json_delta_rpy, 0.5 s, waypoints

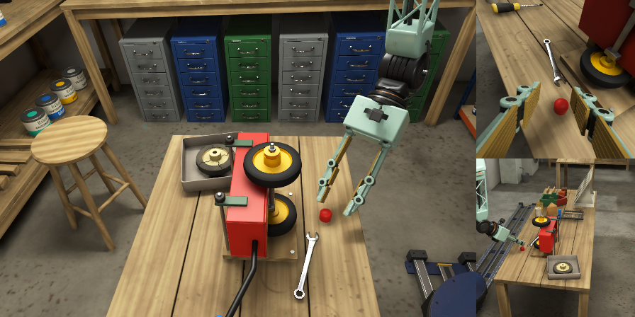R 616 -90 831, 42 61 -67, 82 -58 -1, 56. Base. Camera 764 429 1453, 11 -72 -69, -99 -9 -7

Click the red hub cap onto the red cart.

{"arm": {"position": {"x": 9.0, "y": -11.6, "z": -6.8}, "rotation": {"roll": -0.3, "pitch": -0.2, "yaw": -0.4}}, "base": {"forward": 0.0, "left": 0.2, "turn_left": 0.0}}
